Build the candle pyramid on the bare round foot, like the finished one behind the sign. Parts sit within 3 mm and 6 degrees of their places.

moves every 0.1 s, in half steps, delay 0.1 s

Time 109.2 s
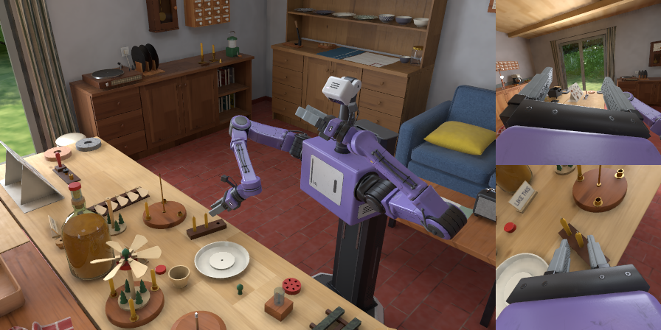C528 R459757617423563510513500599034e490690688 L544623569418466546539527588094e647687502

R467546504
R476536502
R482528502
R489520502
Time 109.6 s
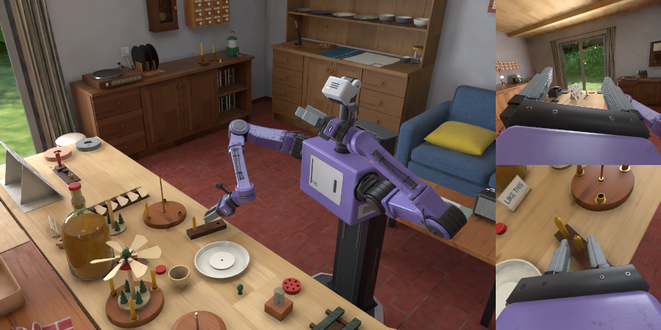C528 R454764618423563510512500599034e489694688 L544623569418466546539527588094e647687502

hold
hold
hold
R500500500500500500474
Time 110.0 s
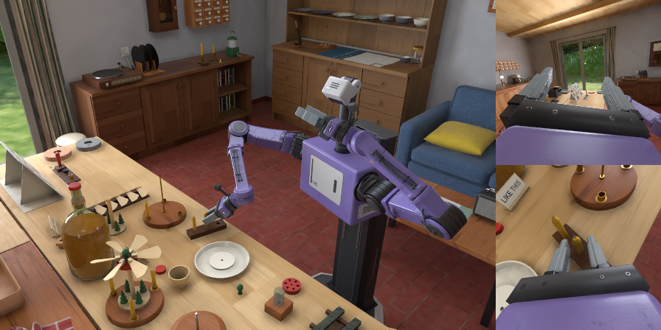C528 R453766618423563510512500599034e489695688 L544623569418466546539527588094e647687502

hold
R500500500
hold
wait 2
R500482500
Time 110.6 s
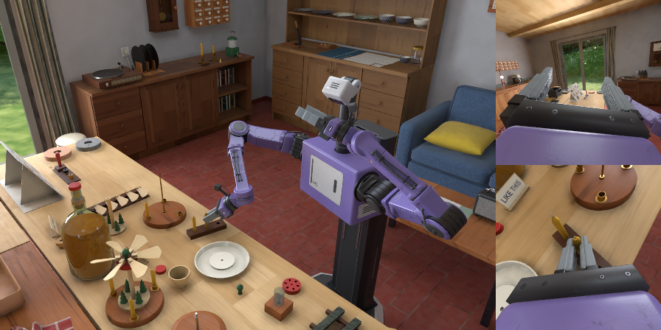C528 R453766618423563510512500599013e489695688 L544623569418466546539527588094e647687502

R497462501
R486436516
R470422538500504500500
R446426566500508500500
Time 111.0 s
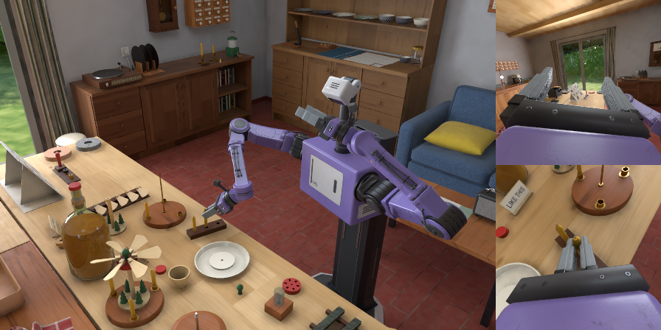C528 R451757620423563510513500599013e491692693 L544623569418466546539527588094e647687502

R427442589500510500500
R414462604500512500500
R410476609500514500500
R409490613502514501500
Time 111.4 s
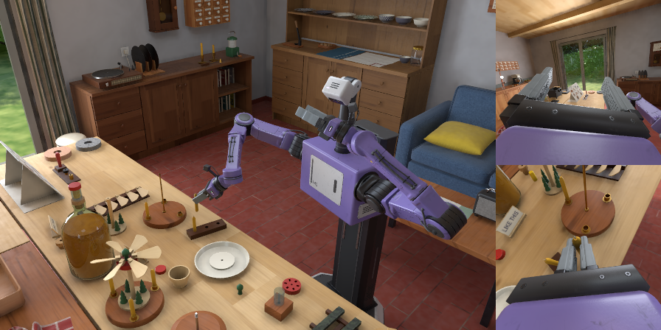C528 R438749636424563515519500598013e497692707 L544623569418466547539527588094e647687502

R410500611501514503500
R413512606502512501500
R420520598500510500500
R438522576500508500500
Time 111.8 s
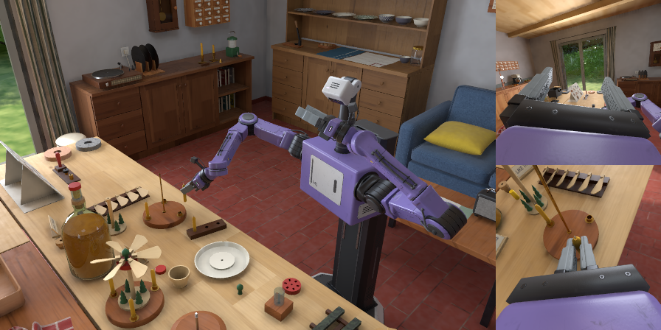C528 R423750654425563521526499597013e501696716 L544623569418466547539527588094e647687502

R458518555499506502500
R478510528
hold
hold
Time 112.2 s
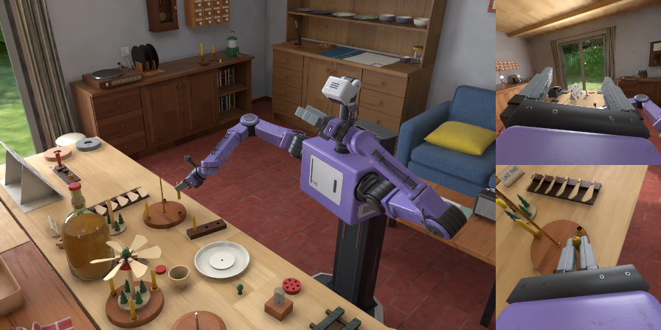C528 R418752662425563522529500596013e503698718 L544623569418466546539527588094e647687502

R500498500
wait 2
R500500500
R497500501
R484500505
R465500509
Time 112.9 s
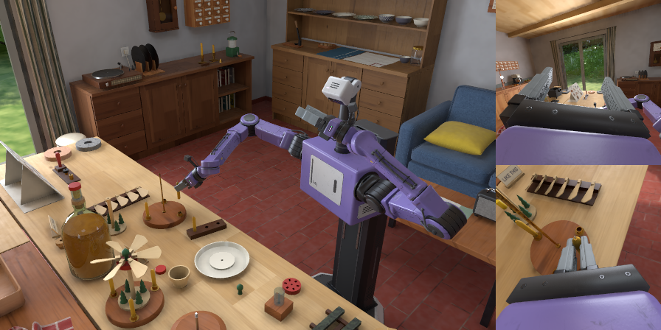C528 R417752662425562522529500596013e502698718 L544623569418466546539527588094e647687502

R437500517e487504483
R418500523e481506475
R413504526500500500500
R425506523
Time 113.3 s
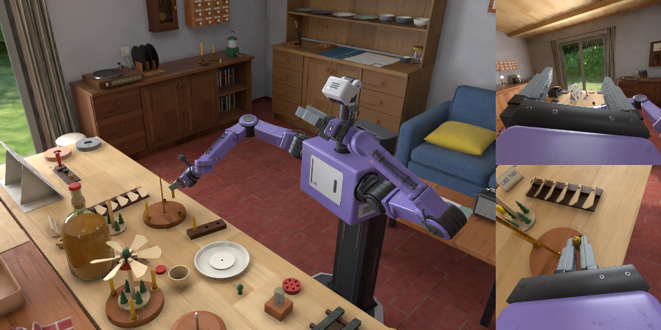C528 R407752665425563523529500596013e500698714 L544623569418466546539527588094e647687502

R450512517500500500500
R474518508
R490522503
R497524501
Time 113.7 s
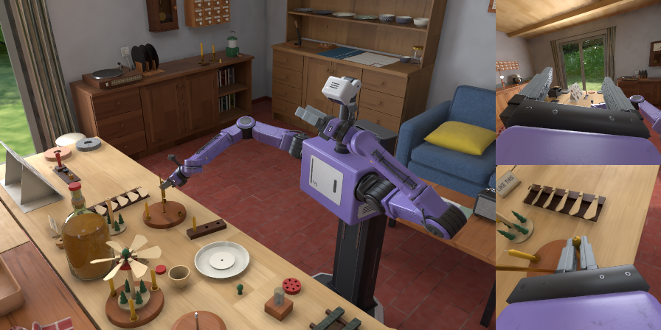C528 R398755667426563523529500596013e498699711 L544623569418466546539527588094e647687502

R500522500
R500520500
R502514501
hold
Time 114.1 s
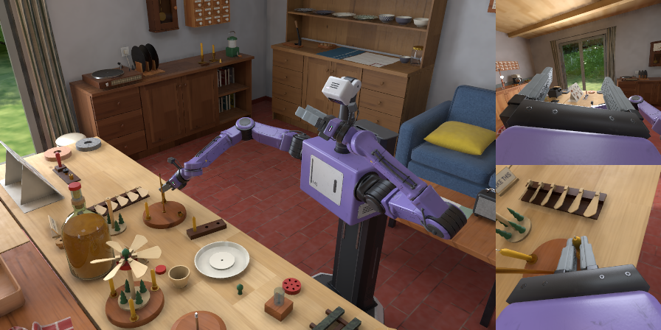C528 R398758667426563523529500596013e497700711 L544623569418466546539527588094e647687502

hold
hold
R500500500
R500502500
R500510500
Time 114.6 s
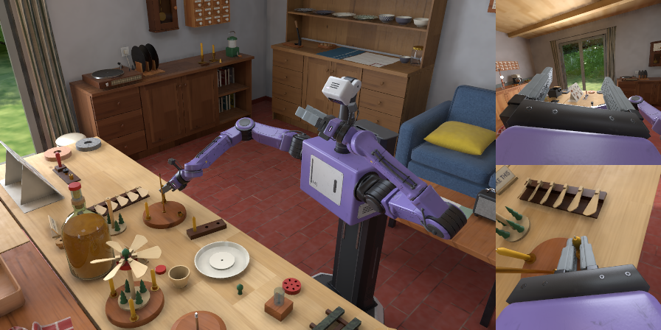C528 R398759668426563523529500596012e497700711 L544623569418466546539527588094e647687502

R500516500
R500514500
R500508500500500500519
hold
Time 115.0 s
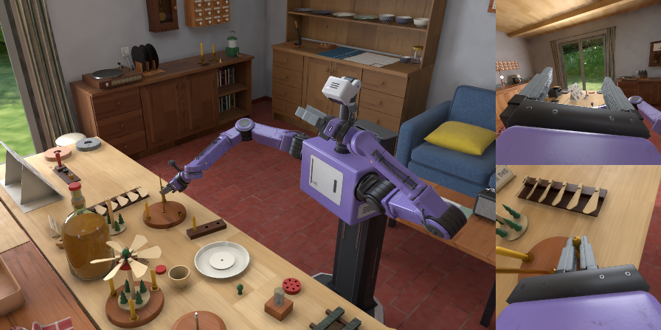C528 R398761668426563523529500596012e497701710 L544623569418466546539527588094e647687502

hold
hold
hold
hold
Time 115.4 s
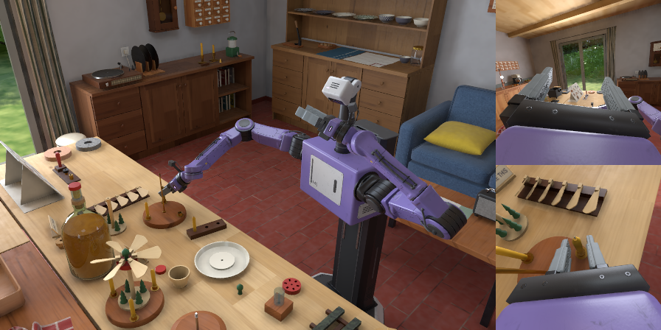C528 R398762668426563523529500596031e497701710 L544623569418466546539527588094e647687502

hold
hold
R512490496
R526478492
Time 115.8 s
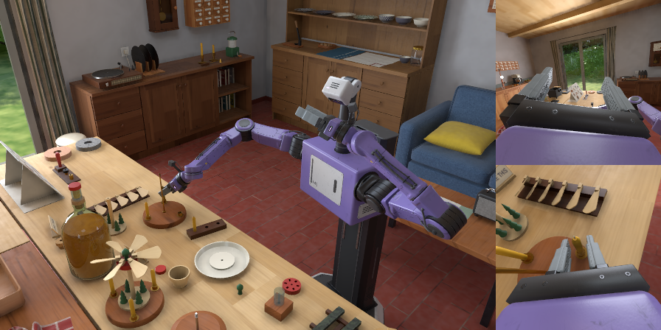C528 R399761667426563523529500596031e497701710 L544623569418466546539527588094e647687502

R546460482
R563446471500498500500
R574440449500492500500
R581440430500488500500
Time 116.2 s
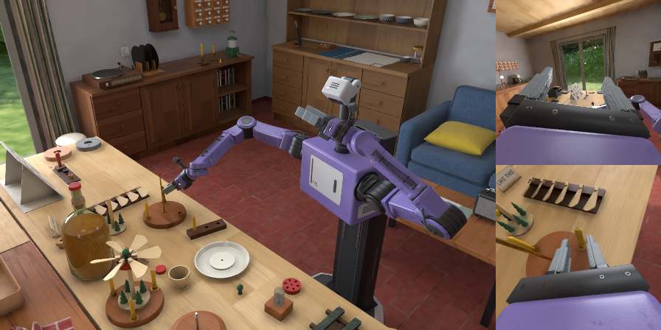C528 R408753663425563522528500596031e500698715 L544623569418466547539527588094e647687502

R582448414500484500500
R583458406500482500503
R585472400501482498500
R586482396501482498500
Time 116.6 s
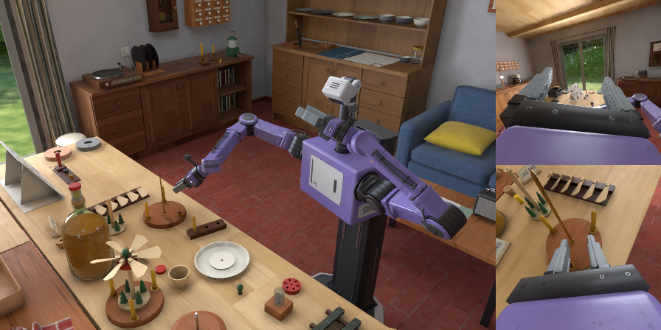C528 R422746648423563514518500598034e500695714 L544623569418466547539527588094e647687502

R587492394500480500500
R587500394500480500500
R586510396500480500500
R583518399501480498500e474490440
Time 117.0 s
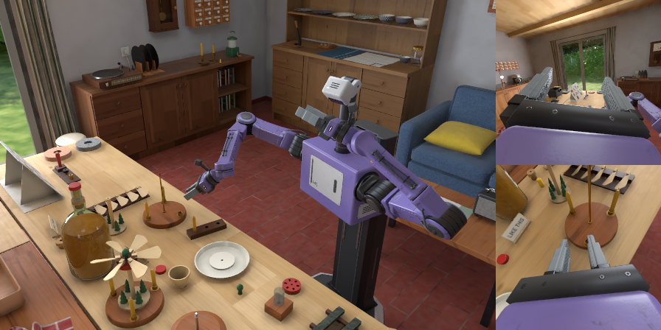C528 R436745630422562505507500600034e496691706 L544623569418466546539527588094e647687502

R578526406501482498500
R571528416499484497500
R554526434498488499500
R539520454498490499500
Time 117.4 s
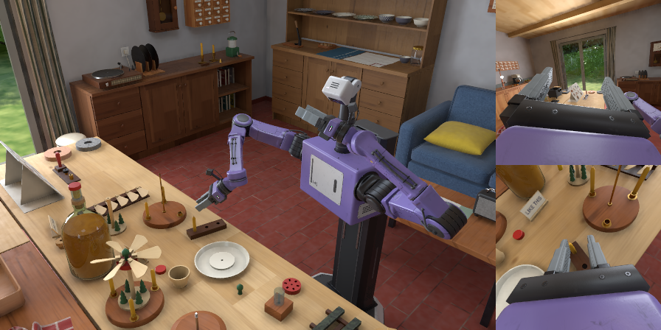C528 R448749615422563498497500600034e492690696 L544623569418466546539527588094e647686502

R521512475500494500500
hold
hold
R500500500
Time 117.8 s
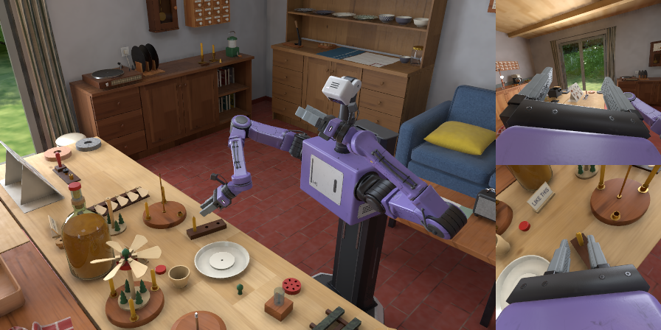C528 R451751611422563496495500600034e492690693 L544623569418466546539527588094e647687502

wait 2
R492512499
R482526498
R469546498
R461556497
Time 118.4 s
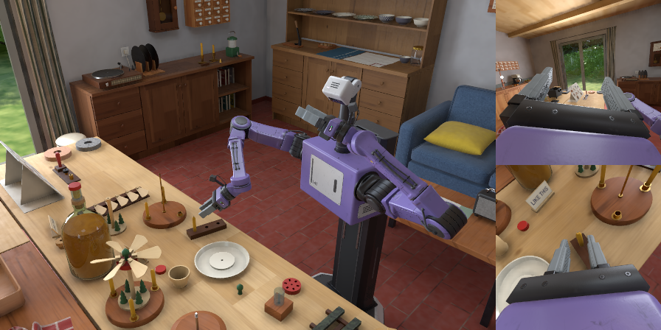C528 R449754611422563496495500600034e491692693 L544623569418466546539527588094e647687502

R463556498
R469546498
R477536499
R481528500
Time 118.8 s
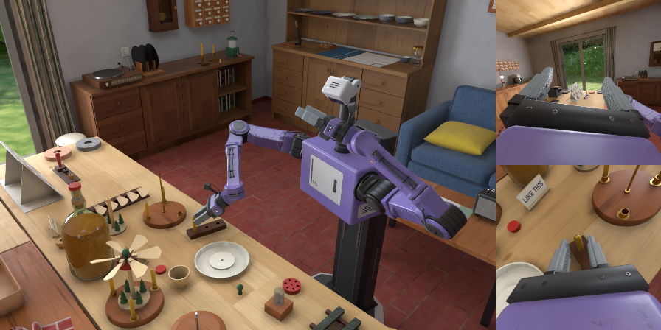C528 R443763611423563496495500600034e490696690 L544623569418466546539527588094e647686502

R487518500
hold
hold
hold
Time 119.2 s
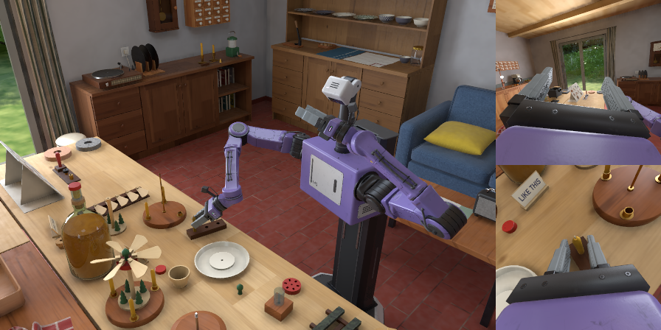C528 R441765611422563496495500600034e489697690 L544623569418466546539527588094e647686502

R500500500500500500474
hold
hold
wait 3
R500484500
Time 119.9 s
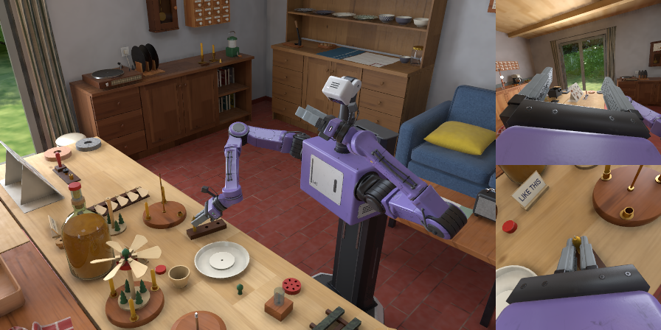C528 R441765611422563496495500600013e489697690 L544623569418466546539527588094e647687502

R501468503
R500440513500502500500
R502426532500506500500
R500432568500512500500
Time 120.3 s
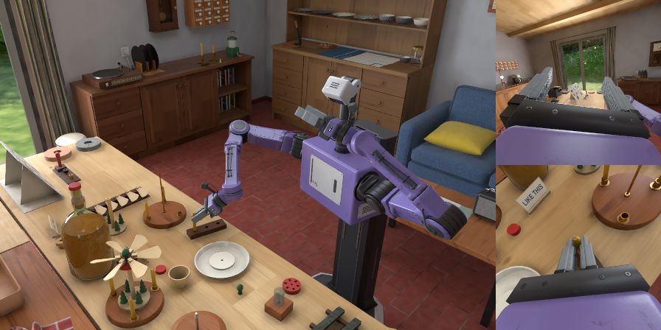C528 R441757613422563497496500600013e491694693 L544623569418466546539527588094e647687502

R500450599500518500500
R501476614500522500500
R501494610500522500500
R502504587502518501500
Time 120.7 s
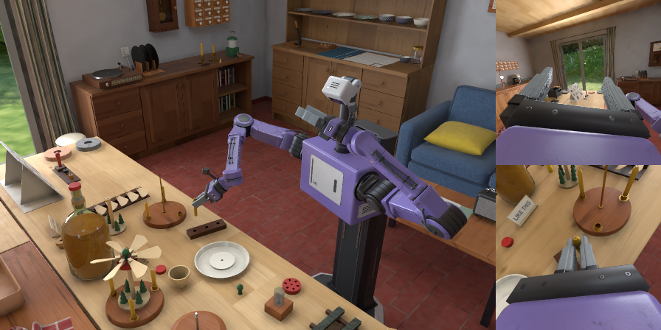C528 R442751630423563505506500600013e496693707 L544623569418466547539527588094e647687502

R500508563502512501500
R501506534
R499504516500504500500
hold
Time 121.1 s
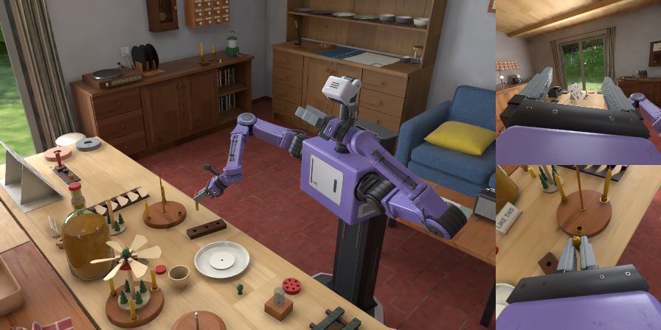C528 R442752638423563509512500599013e499695712 L544623569418466547539527588094e647687502

hold
hold
R483500501
R463500504
R434498507
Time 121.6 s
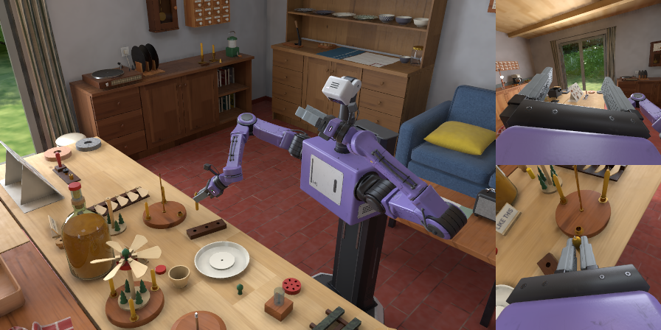C528 R440752638423563510512500599013e499695712 L544623569418466546539527588094e647686502

R415500509
R411502508
R420506507
R446512503
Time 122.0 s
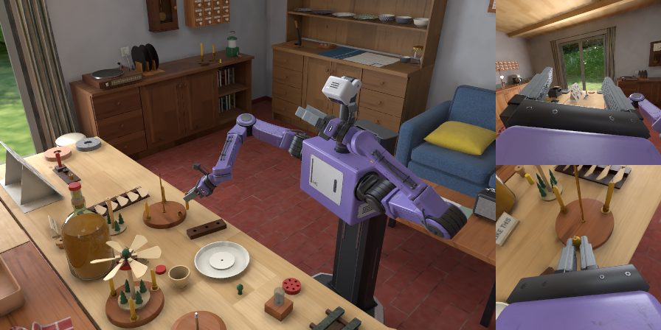C528 R427753640423563510512500599013e497695710 L544623569418466546539527588094e647687502

R472518503
R491522501
R499524502
R500522500
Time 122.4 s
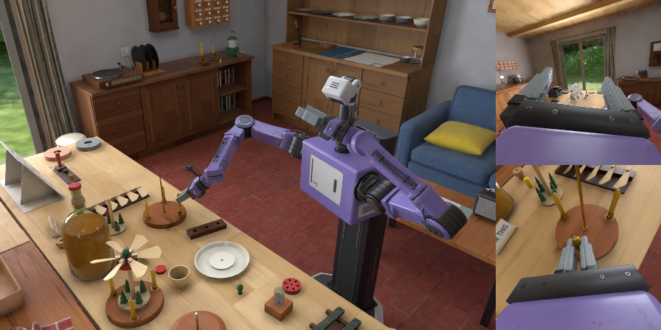C528 R421756640423563510512500599013e496696708 L544623569418466546539527588094e647687502

R500520500
R500514500
hold
hold
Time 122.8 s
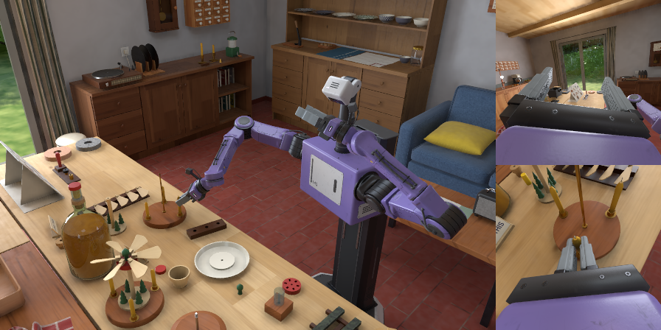C528 R421759640423563510512500599013e496697708 L544623569418466546539527588094e647687502

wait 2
R500508500
R500516500
R500516500
R500510500500500500519
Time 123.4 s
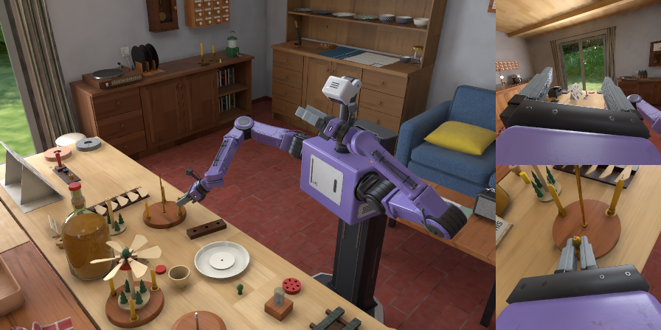C528 R421761640423563510512500599013e496698707 L544623569418466546539527588094e647687502

hold
hold
hold
hold
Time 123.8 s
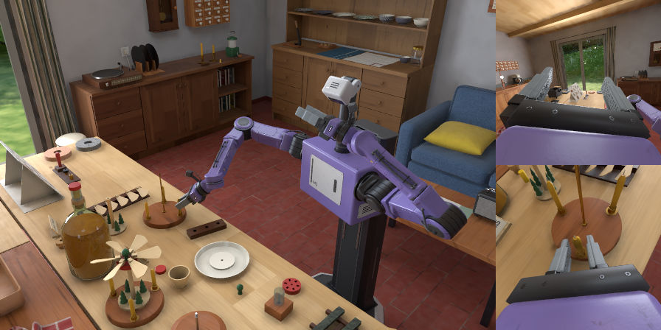C528 R421761640423563510512500599032e496698707 L544623569418466546539527588094e647686502

hold
hold
R511490498
R526478498
R544458502500498500500
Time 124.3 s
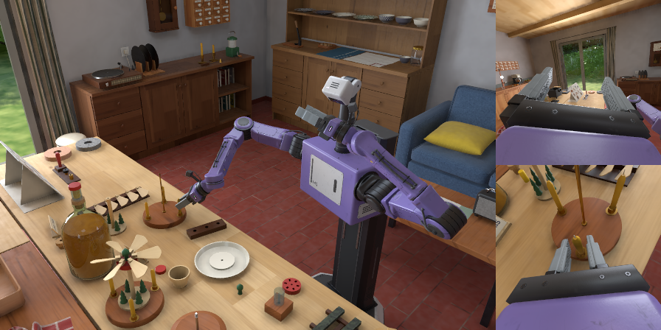C528 R422761640423563509512500599032e496697708 L544623569418466546539527588094e647687502

R552440514500496500500
R534428537500488500500
R504422558500480500500
R469420559500470500500
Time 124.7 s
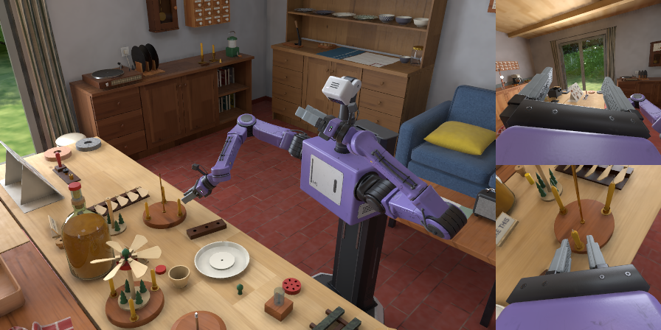C528 R429751643422563506508500600032e503697718 L544623569418466547539527588094e647687502

R447418545500462500512
R434416526499458502500
R428416512499456502500
R429416505499454502500
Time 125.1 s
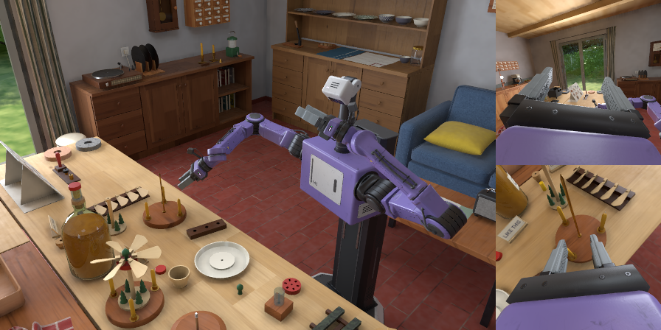C528 R421737651423563489486500599044e510700727 L544623569418466547539527588094e647687502

R430418502499454502500
R429420497499454504500
R429420493499454504500
R429422484499454502500e469474460
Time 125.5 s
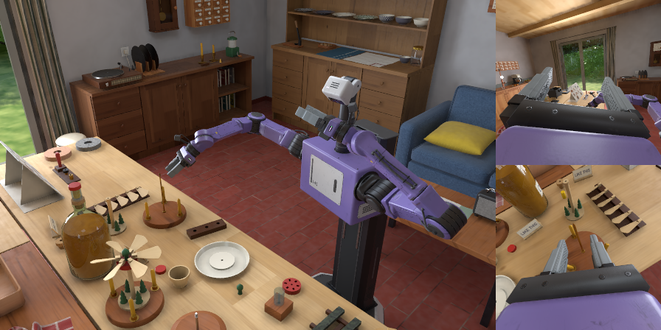C528 R409723651428563469460500592044e508696724 L544623569418466546539527588094e647687502

R431426474499456502500
R436436457499458502500
R443448445499464504500
R458466444499474502500
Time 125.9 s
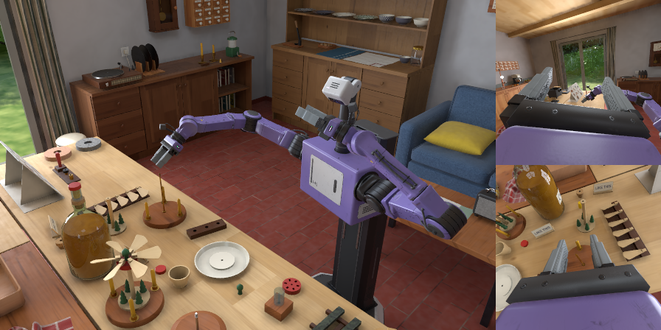C528 R397711646438562452439500579044e501691714 L544623569418466546539527588094e647687502

R474482453499484502500
R487494470
hold
hold
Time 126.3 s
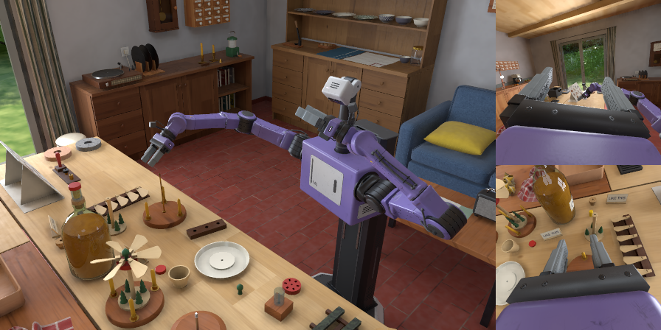C528 R392708639443561446431500573044e497690707 L544623569418466546539527588094e647687502

R500500500
hold
hold
B500500495
B500500482
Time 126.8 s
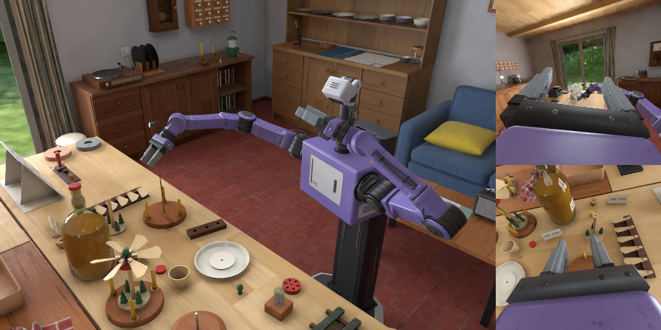C528 R392708639442561446432500573044e497690707 L544623569418466547539527588094e647687502

R499500502 B500500463
R500500506 L499500504 B500500447
R499500508 B500500440
B500500442
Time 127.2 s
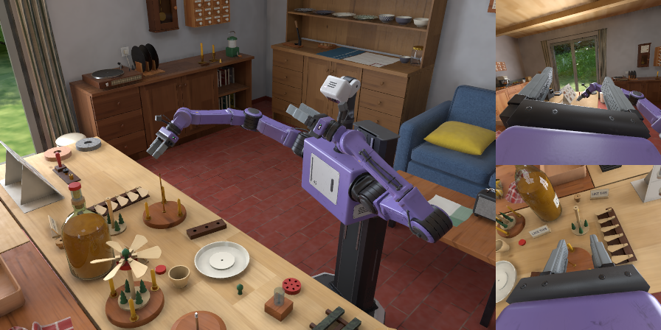C528 R395708669435561454442500582044e509690721 L536623578425466557551527582094e629687498

B500500452
B500500468
B501500487
R498500493 L501500496 B509500499
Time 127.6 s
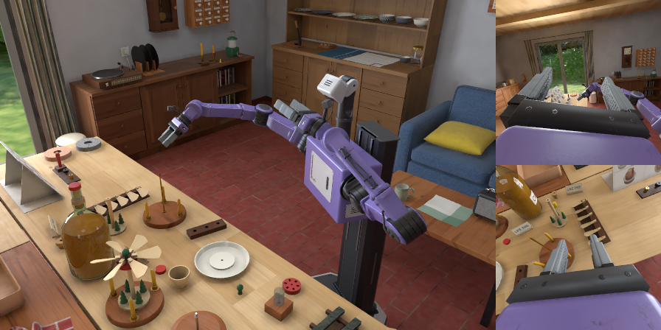C528 R400708691431561461451500587044e519690731 L531623586432466565559527576094e615687496

B524500502
B540500502
B551500503
B555500503
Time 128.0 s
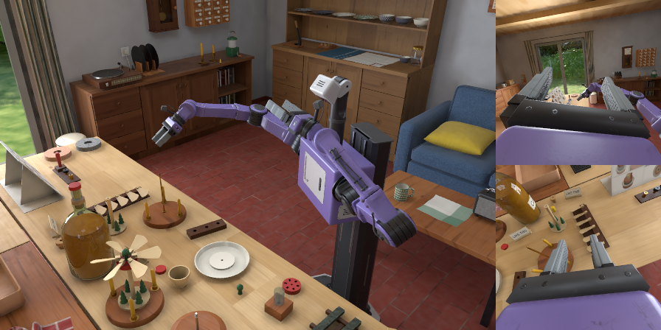C528 R386708686431561461451500587044e504690727 L518623581432466565559527576094e601687492

B553500503
B545500502
B532500501
B516500501
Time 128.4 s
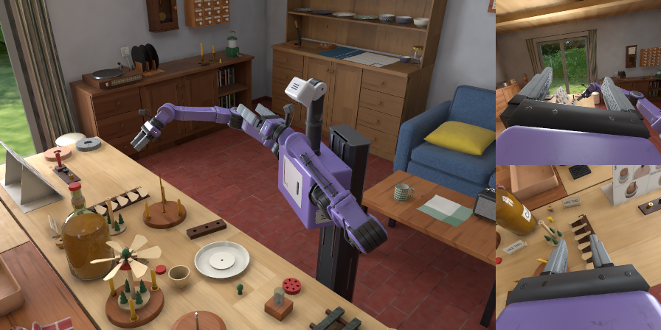C528 R367709679431561461451500587044e486690721 L498623575432466565559527576094e583687487

B504500508
B499500523
R507494498 B498500540
R499500491500498500500 L500500494 B499500553
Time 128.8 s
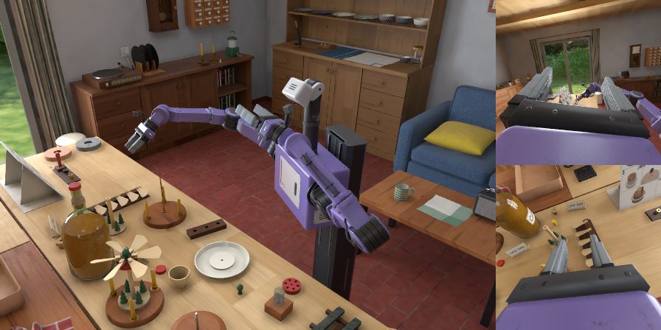C528 R364708666434561456445500583044e478690714 L502623571428466560553527580094e591687487

L496502492 B500500557
B501500553
B501500541
B500500522
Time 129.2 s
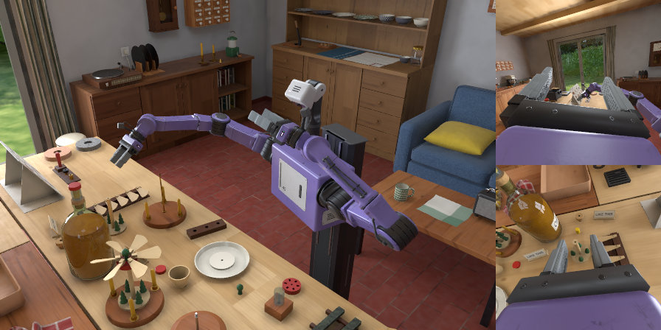C528 R359708632442561446432500573044e465690698 L510623560419466548541527587094e611687492

R500500506
L496500505
hold
R500500500
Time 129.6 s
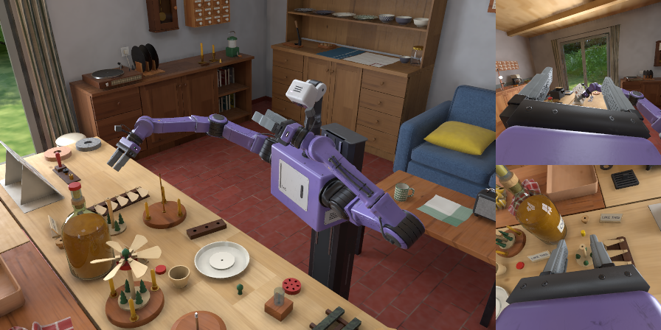C528 R358708631442561446431500573044e464690698 L510623560419466547540527588094e612687492

hold
hold
hold
R500502500
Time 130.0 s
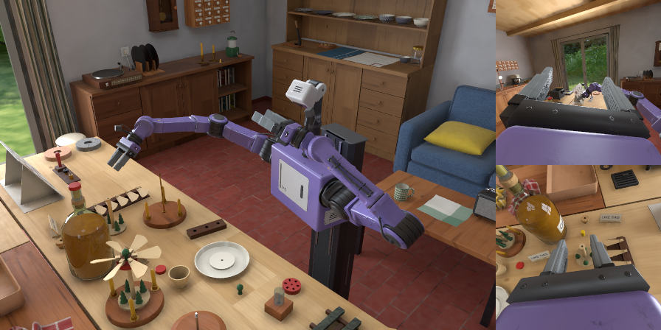C528 R359708631442561446431500573044e464690698 L510623560419466547540527588094e612687492

R500516500
R501534498
R503562499
R503586499
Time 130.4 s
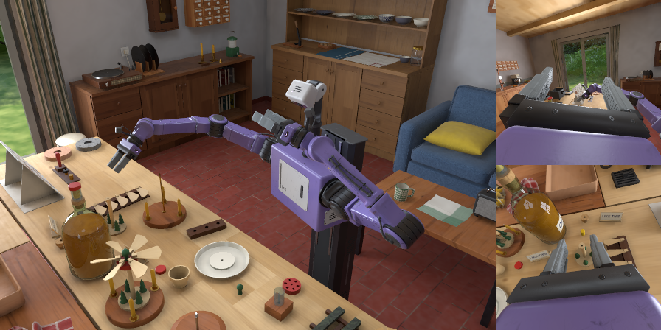C528 R359713631442561446431500573044e464691699 L510623560419466547540527588094e612687492

R503604499
R503604499
R503586499
R503562499
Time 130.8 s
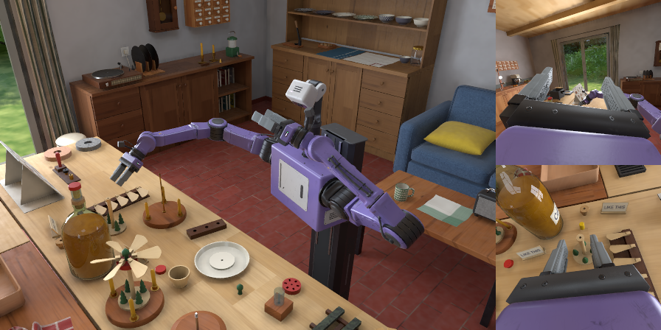C528 R359730630442561446431500573044e464697701 L510623560419466547540527588094e612687492

R501534498
hold
hold
hold
